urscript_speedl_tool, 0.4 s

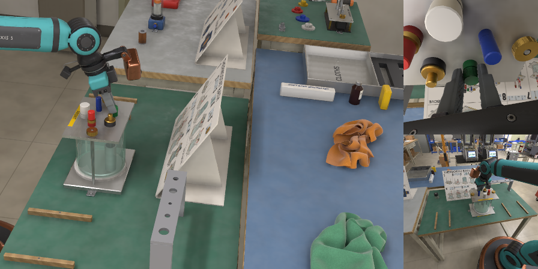R -186 875 1470, 33 94 5, -16 0 99, 19. Camera 1841, 4 54 84, 100 -7 0

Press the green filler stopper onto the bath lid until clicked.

speedl(in_tool([0.000, 0.000, 0.000, 0.00, 0.01, 0.00]), a=5)
rq_move(178)
